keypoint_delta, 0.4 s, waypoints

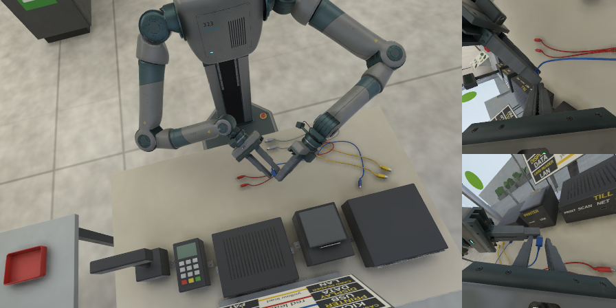R 56 1031 378, 67 44 -59, -70 64 -32, 33. L 81 1028 353, -61 63 -49, 58 77 26, 3. Base. Camera 2010, -10 91 41, 99 10 0

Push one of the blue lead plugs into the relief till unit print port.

R501500500476521490522479511 L501500500512517506486482494 B500500500
